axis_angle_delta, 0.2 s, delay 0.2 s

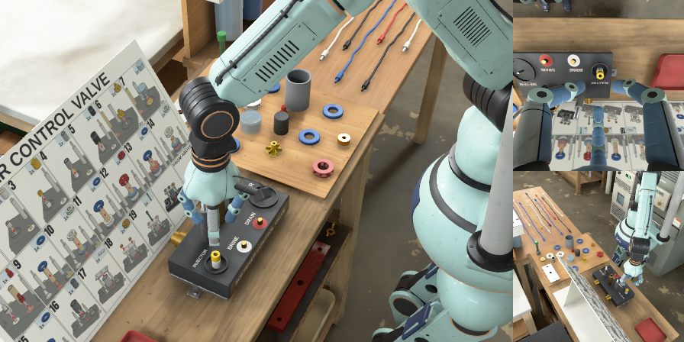R 361 376 157, 0 1 -100, 50 86 1, 45, tips 0 -30 147, 27 15 147, -26 15 146. Base. Camera -49 1047 1067, 31 -63 -71, -89 -45 1

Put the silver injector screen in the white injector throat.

position: 2.8 -5.4 4.3; rotation: -0.09 0.29 -0.95 0.7; gripper: 4.6; thumb: 0.0 -0.1 0.0; index: 0.1 0.1 0.0; middle: -0.1 0.0 0.0
